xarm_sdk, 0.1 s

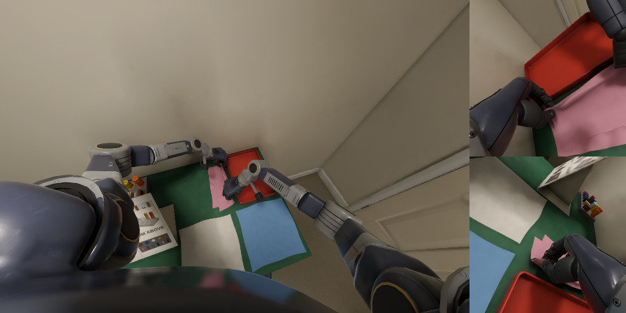R 364 81 41, 0 -1 -100, -45 89 -1, 0, tips 17 51 120, 22 62 126, 4 58 125, -13 53 122, -28 55 109. L 525 183 41, 0 0 -100, -53 85 0, 0, tips 16 -41 124, 22 -56 126, 4 -56 126, -12 -49 121, -28 -51 109. Base. Head 12 56. Camera 104 16 795, 54 12 -83, 21 -98 0
right.set_servo_cartesian([364.0, 81.5, 41.0, -179.7, -0.1, -153.3])
right.set_gripper_position(0)
right.move_thumb(16.8, 50.6, 120.1)
right.move_index(22.0, 61.7, 126.3)
right.move_middle(4.2, 57.8, 125.3)
right.move_ring(-13.0, 53.1, 122.1)
right.move_little(-27.6, 54.7, 108.8)
left.set_servo_cartesian([525.2, 183.4, 40.8, 180.0, -0.1, -148.3])
left.set_gripper_position(4)
left.move_thumb(15.9, -40.5, 124.1)
left.move_index(21.7, -56.2, 126.0)
left.move_middle(3.8, -55.7, 125.6)
left.move_ring(-12.3, -49.3, 121.4)
left.move_little(-28.1, -51.5, 109.2)
base.move(0.0, 0.0, 0.0)
head.move(12.0, 56.0)

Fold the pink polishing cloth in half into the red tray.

right.set_servo_cartesian([365.0, 82.5, 53.3, -180.2, -0.1, -153.3])
right.move_thumb(17.0, 58.9, 116.1)
right.move_index(20.5, 46.8, 121.0)
right.move_middle(4.5, 52.6, 122.0)
right.move_ring(-12.9, 52.5, 121.8)
right.move_little(-27.6, 54.6, 108.8)
left.set_servo_cartesian([526.2, 185.2, 53.9, 180.2, 0.3, -148.3])
left.set_gripper_position(0)
left.move_thumb(17.7, -60.4, 115.5)
left.move_index(20.3, -43.3, 121.1)
left.move_middle(4.7, -49.5, 122.3)
left.move_ring(-12.3, -49.2, 121.4)
left.move_little(-28.0, -51.4, 109.2)
base.move(-0.1, 0.2, 0.0)
